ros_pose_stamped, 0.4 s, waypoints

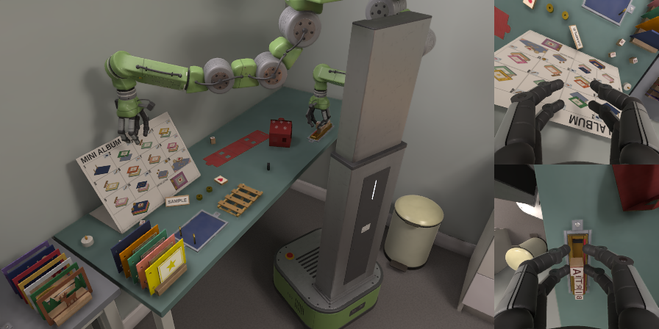R 306 -125 77, 0 0 -100, 92 40 -1, 17, tips 18 -16 146, 18 17 147, -18 17 147, -18 -17 147. L 288 730 290, 0 0 -100, -70 72 0, 39, tips 18 28 147, 18 -28 147, -18 -28 147, -18 28 147. Base. Camera -874 966 925, 71 -42 -56, -52 -85 -2
right_pose: {position: {x: 0.3064, y: -0.1255, z: 0.0772}, orientation: {x: -0.548, y: -0.837, z: 0.003, w: 0.001}}
right_gripper: {position: 0.0173}
right_thumb: {thumb_x: 0.0184, thumb_y: -0.0165, thumb_z: 0.1465}
right_index: {index_x: 0.0184, index_y: 0.0168, index_z: 0.1467}
right_middle: {middle_x: -0.0184, middle_y: 0.0171, middle_z: 0.1466}
right_ring: {ring_x: -0.0184, ring_y: -0.0172, ring_z: 0.1466}
left_pose: {position: {x: 0.2883, y: 0.7297, z: 0.2895}, orientation: {x: -0.376, y: 0.926, z: -0.001, w: 0.000}}
left_gripper: {position: 0.0392}
left_thumb: {thumb_x: 0.0184, thumb_y: 0.0276, thumb_z: 0.1468}
left_index: {index_x: 0.0184, index_y: -0.0276, index_z: 0.1468}
left_middle: {middle_x: -0.0184, middle_y: -0.0275, middle_z: 0.1470}
left_ring: {ring_x: -0.0184, ring_y: 0.0275, ring_z: 0.1465}
base: {forward: 0.0000, left: 0.0000, turn_left: 0.000}

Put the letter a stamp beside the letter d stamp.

right_pose: {position: {x: 0.3084, y: -0.1251, z: 0.0721}, orientation: {x: -0.548, y: -0.837, z: 0.000, w: 0.000}}
right_gripper: {position: 0.0169}
right_thumb: {thumb_x: 0.0184, thumb_y: -0.0166, thumb_z: 0.1465}
right_index: {index_x: 0.0184, index_y: 0.0169, index_z: 0.1463}
right_middle: {middle_x: -0.0184, middle_y: 0.0111, middle_z: 0.1446}
right_ring: {ring_x: -0.0184, ring_y: -0.0121, ring_z: 0.1449}
left_pose: {position: {x: 0.2883, y: 0.7299, z: 0.2893}, orientation: {x: -0.376, y: 0.926, z: -0.002, w: 0.000}}
left_gripper: {position: 0.0393}
left_thumb: {thumb_x: 0.0184, thumb_y: 0.0270, thumb_z: 0.1467}
left_index: {index_x: 0.0184, index_y: -0.0277, index_z: 0.1468}
left_middle: {middle_x: -0.0184, middle_y: -0.0276, middle_z: 0.1470}
left_ring: {ring_x: -0.0184, ring_y: 0.0276, ring_z: 0.1465}
base: {forward: -0.0001, left: -0.0001, turn_left: 0.000}
